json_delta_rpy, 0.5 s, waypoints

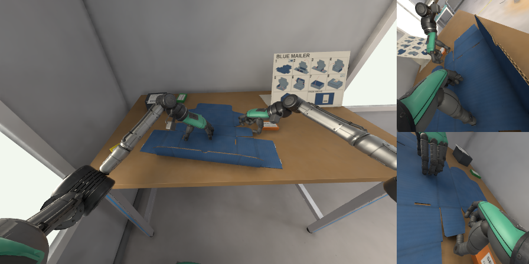R 682 -120 7, 8 12 -99, 56 82 14, 28, tips 16 17 107, 16 77 108, 6 44 74, -10 40 66, -21 39 59. L 577 103 15, 12 1 -99, -25 97 -2, 92, tips 13 9 124, 20 -99 125, 4 -97 125, -13 -100 122, -28 -98 106. Base. Camera 151 14 420, 75 16 -65, 18 -98 -3

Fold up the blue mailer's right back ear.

{"right": {"position": {"x": 2.3, "y": 4.7, "z": 7.8}, "rotation": {"roll": 0.1, "pitch": 0.3, "yaw": -0.1}, "grip": 0.27, "thumb": {"thumb_x": 3.3, "thumb_y": 2.2, "thumb_z": -1.1}, "index": {"index_x": 0.0, "index_y": 0.1, "index_z": 0.0}, "middle": {"middle_x": 0.0, "middle_y": 0.0, "middle_z": -0.5}, "ring": {"ring_x": 0.0, "ring_y": 0.0, "ring_z": 0.1}, "little": {"little_x": 0.2, "little_y": 0.1, "little_z": 0.0}}, "left": {"position": {"x": 0.5, "y": 3.2, "z": -20.2}, "rotation": {"roll": -0.4, "pitch": 0.8, "yaw": -0.2}, "grip": 0.81, "thumb": {"thumb_x": 2.0, "thumb_y": -5.0, "thumb_z": 1.0}, "index": {"index_x": 0.8, "index_y": -0.1, "index_z": 0.1}, "middle": {"middle_x": -0.1, "middle_y": -1.4, "middle_z": 0.2}, "ring": {"ring_x": 0.0, "ring_y": 0.3, "ring_z": -0.1}, "little": {"little_x": -0.2, "little_y": -1.7, "little_z": -0.2}}}
